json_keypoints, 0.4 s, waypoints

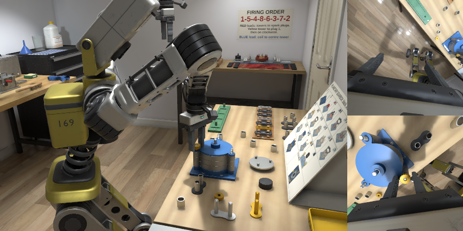R 331 -101 921, 0 0 -100, -86 -51 0, 36. L 339 340 1229, 0 0 -100, 0 -100 0, 110. Base. Camera 54 -972 1366, 21 91 -35, 97 -24 -3
{"right": {"points": [331.1, -101.2, 1040.7, 355.2, -87.0, 920.7, 306.8, -115.6, 920.8]}, "left": {"points": [338.5, 340.1, 1349.4, 338.8, 275.1, 1229.4, 338.6, 405.1, 1229.4]}, "base": [0.0, 0.0, 0.000]}

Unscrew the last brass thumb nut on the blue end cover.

{"right": {"points": [330.9, -101.4, 1041.8, 357.7, -91.9, 921.8, 304.6, -110.5, 921.7]}, "left": {"points": [338.2, 339.7, 1349.4, 338.5, 274.7, 1229.4, 338.3, 404.7, 1229.4]}, "base": [-0.6, 0.0, 0.000]}
